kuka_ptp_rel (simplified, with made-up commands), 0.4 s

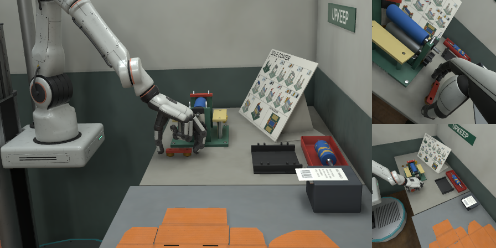R joints 26 2 135 55 24 -91, 512 -129 27, -1 0 -100, 100 8 -1, 94, tips 21 9 177, 34 124 178, 9 124 178, -14 57 94, -31 56 84. Torso joints 441. Base. Camera 669 -1569 532, -9 96 -28, 100 8 -5

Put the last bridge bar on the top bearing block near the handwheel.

GRIP(69.1)
SET_thumb({thumb_x 0.1, thumb_y 11.7, thumb_z 0.0})
SET_index({index_x 0.1, index_y -14.8, index_z -0.4})
SET_middle({middle_x 0.0, middle_y -15.8, middle_z 0.1})
